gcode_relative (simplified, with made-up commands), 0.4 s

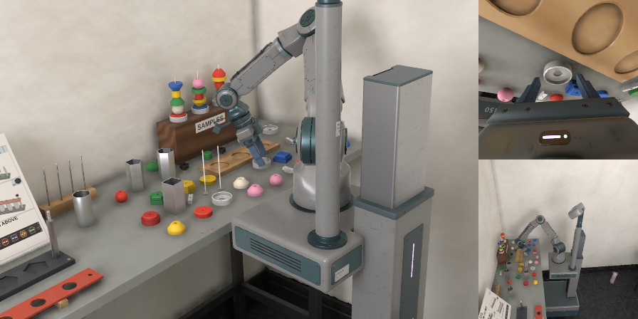R 439 -174 29, -33 -27 -90, 62 -79 0, 73. Base. Camera -842 1127 789, 67 -63 -39, -70 -71 -5

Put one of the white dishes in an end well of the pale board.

G91 G1 X0.0 Y-0.1 Z-2.6
